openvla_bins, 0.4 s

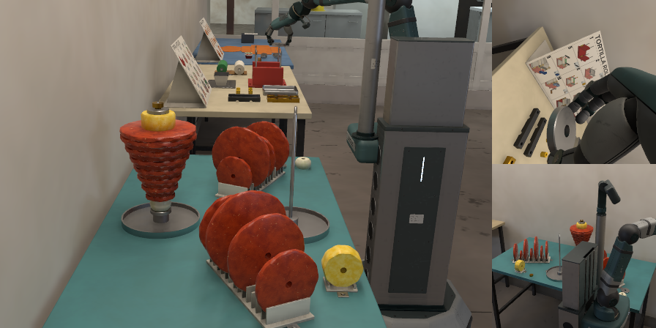R 137 -496 2358, 2 64 77, -99 -11 11, 49, tips 14 15 124, 21 82 125, 4 77 125. Base. Camera 665, 2 -95 -31

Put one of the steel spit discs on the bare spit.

128 128 128 128 128 128 91 128 128 128 128 128 128 128 128 128 113 128 132
